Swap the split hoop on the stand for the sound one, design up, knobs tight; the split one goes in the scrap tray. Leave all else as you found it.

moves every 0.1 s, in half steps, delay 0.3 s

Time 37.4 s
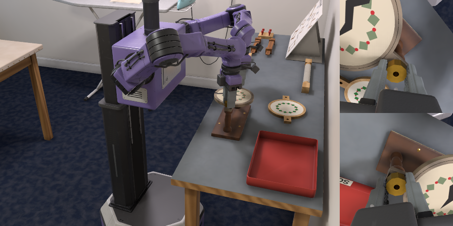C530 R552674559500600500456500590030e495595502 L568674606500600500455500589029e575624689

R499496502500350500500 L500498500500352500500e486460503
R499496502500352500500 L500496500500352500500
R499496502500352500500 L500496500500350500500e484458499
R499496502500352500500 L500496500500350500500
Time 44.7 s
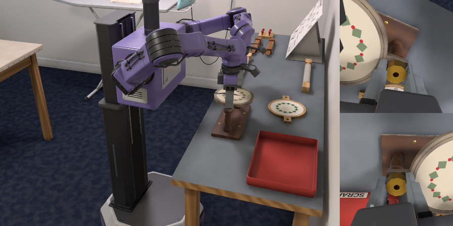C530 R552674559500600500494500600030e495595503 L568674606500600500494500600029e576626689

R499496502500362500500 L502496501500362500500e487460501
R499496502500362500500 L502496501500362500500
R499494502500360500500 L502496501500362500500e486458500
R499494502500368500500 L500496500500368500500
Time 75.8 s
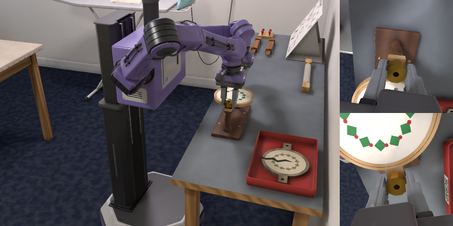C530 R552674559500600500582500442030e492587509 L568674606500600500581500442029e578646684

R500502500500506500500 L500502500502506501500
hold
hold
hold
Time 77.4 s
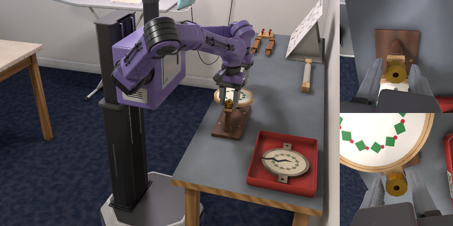C530 R552674559499600500596500470042e493589507 L568674606500600500596500471041e578642686

R500500500500356500500 L500498500498358499500
R500500500500356500500 L500498500500356500500e493458510
R500498500500358500500 L500498500500356500500
R500500500500358500500 L500498500500356500500e493460507
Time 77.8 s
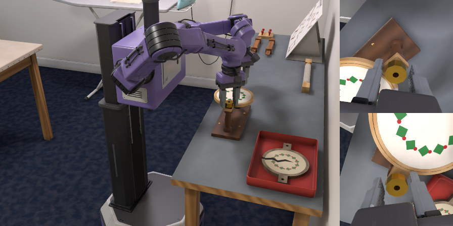C530 R552674559500600500587500549042e494592505 L568674606500600500587500549041e577635688

R500500500500356500500 L500498500500358500500
R500500500500356500500 L499500502500358500500
R500500500500356500500 L500500500500358500500e491460503
R500498500502356501500 L500500500500356500500
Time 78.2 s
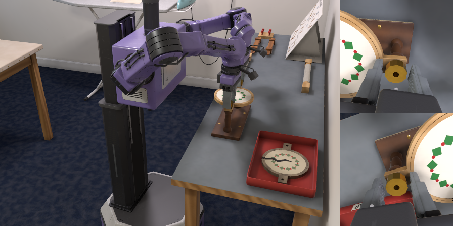C530 R552674559500600500525500597042e495594503 L568674606500600500524500597041e576627689

R500500500502356501500 L500500500500356500500
R500500500500356500500 L500500500500356500500e487458501
R500500500500358500500 L500498500500358500500
R499500502500358500500 L500498500500358500500e487460498
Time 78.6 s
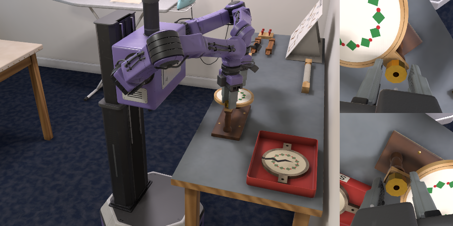C530 R552674559500600500447500585042e495596502 L568674606500600500447500585041e574620689

R500498500500358500500 L500498500500358500500
R500500500500356500500 L500500500500356500500e483458496
R498500499500356500500 L500500500500356500500
R498500499500356500500 L498500499500356500500e481458497
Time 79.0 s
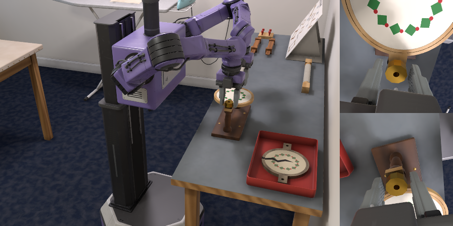C530 R552674560500600500402500521042e496597501 L568674606500600500402500521041e572613689

R500498500502356501500 L500498500500356500500
R500498500500356500500 L499498502500358500500e477456494
R500500500500356500500 L500498500500358500500
R500500500500356500500 L500500500500358500500e472452491
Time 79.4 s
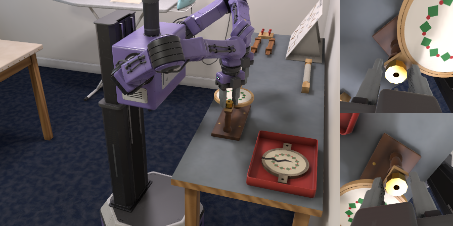C530 R552674559500600500417500444042e496599500 L568674606500600500418500443041e569606688

R500500500500380500500 L500500500500380500500
R500500500500424500500 L500500500500424500500
hold
L500500500500490500500
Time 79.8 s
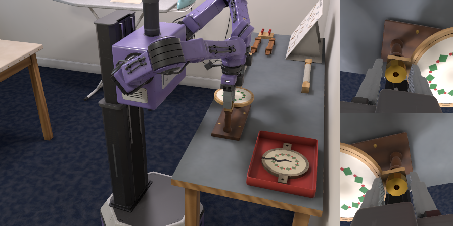C530 R552674559500600500482500402042e496600500 L568674606500600500482500402041e564598687

R499500502500498500460 L500500500500498500460
R500500500500500500460 L500500500500500500460
R500500500500500500470 L500498500500500500470
hold
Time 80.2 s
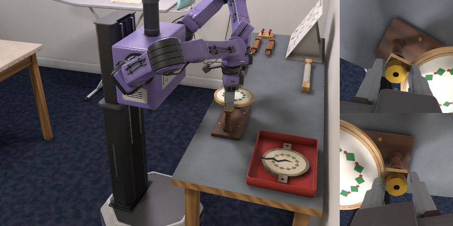C530 R552674559500600500497500400030e496600500 L568674606500600500498500400030e563596686

R500500500500524500500 L500498500500524500500
R500500500500568500500e498490506 L500498500500568500500e518530510
R500500500500610500500 L500500500500610500500
R500500500500634500500 L500500500499634502500e532552514
R500500500500640500500 L500500500500642500500
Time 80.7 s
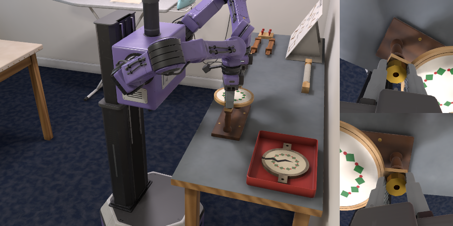C530 R552674559500600500486500401030e496599500 L568674606500600501486501401029e564597686

R500500500500642500500 L500500500500642500500e527552511
R500500500500644500500 L500500500500642500500
R500500500500644500500 L500500500499642502500
R500500500500644500500 L500500500500644500500e520546506
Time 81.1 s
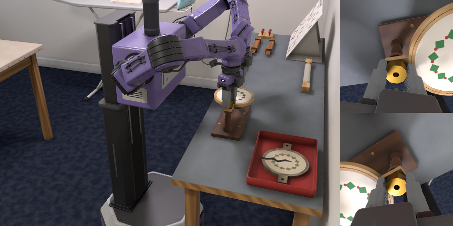C530 R552674559500600500422500438030e496598501 L568674606500600500421501438029e569605688

R500500500500644500500 L500500500500644500500
R500500500500644500500 L500500500500644500500e518548505
R500500500500644500500 L500498500500644500500
R500500500500644500500 L500498500500642500500e514546500
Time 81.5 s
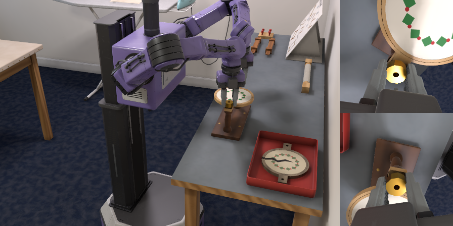C530 R552674559500600500401500514030e495597501 L568674606500600500401500514029e572613689

R500500500500644500500 L500498500500642500500
R500500500500644500500 L500498500500642500500e513544499
R500500500500644500500 L500498500500644500500
R500500500500644500500e496486509 L500498500500644500500e512544496
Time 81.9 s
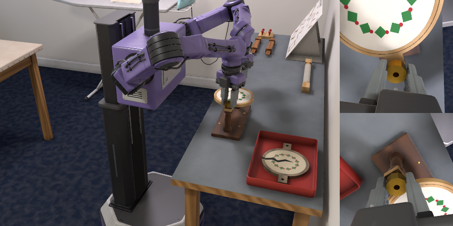C530 R552674559500600500442500581030e495596502 L568674606500600500441500581029e574620689

R500500500500644500500 L500498500500644500500
R500500500500644500500 L500498500500644500500e510548492
R500500500500642500500 L500500500500644500500
R500500500500644500500 L500498500500644500500
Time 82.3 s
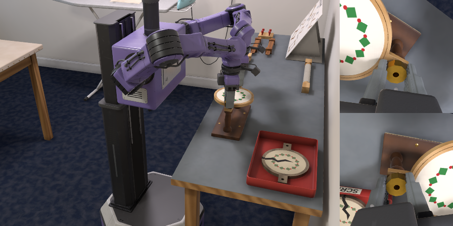C530 R552674559500600500519500598030e495594503 L568674606500600500518500598029e576627689

R500500500500644500500 L500498500500644500500e507542490
R500500500500644500500 L500498500500642500500
R500500500500644500500e498492506 L500498500500642500500e506548487
R500500500500642500500e495480518 L500498500500642500500
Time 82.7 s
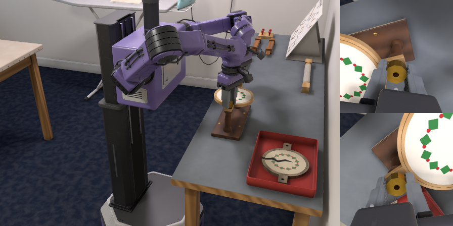C530 R552674559500600500584500554030e494593505 L568674606500600500584500554029e577634688

R500500500500644500500 L500498500500644500500
R500500500500644500500 L500498500500644500500
R500500500500644500500 L500498500500644500500e501550484
R500500500500620500500 L500498500500620500500
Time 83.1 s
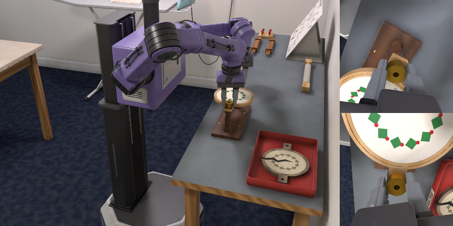C530 R552674559500600500597500477030e493590507 L568674606500600500597500478029e578642686

R500500500500576500500 L500498500500576500500
hold
R500500500500510500500
hold
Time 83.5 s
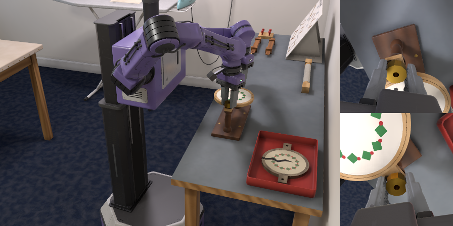C530 R552674559500600500560500420030e492587509 L568674606500600500560500420029e578649683

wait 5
L500496500
hold
hold
R500500500500500500512 L500496500500500500512
hold
hold
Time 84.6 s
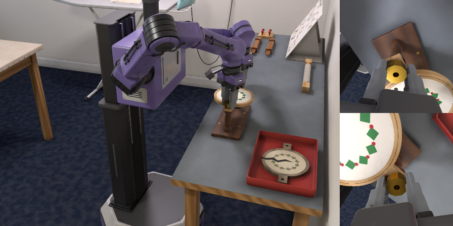C530 R552674559500600500556500417030e492587510 L568674606500600500557500418029e578649683

hold
R500500500500492500500 L500502500500494500500
R500498500500456500500 L500500500500456500500
R500498500500412500500 L499500502500412500500
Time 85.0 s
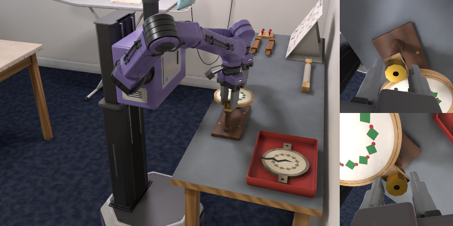C530 R552674559500600500556500417042e492587510 L568674606500600500557500418041e578649683

R500498500500376500500 L499498502500376500500e499458519
R500500500500360500500 L500500500500362500500
R499500502500358500500 L498500499500358500500
R500500500500356500500e504512491 L501500498500356500500e497452512
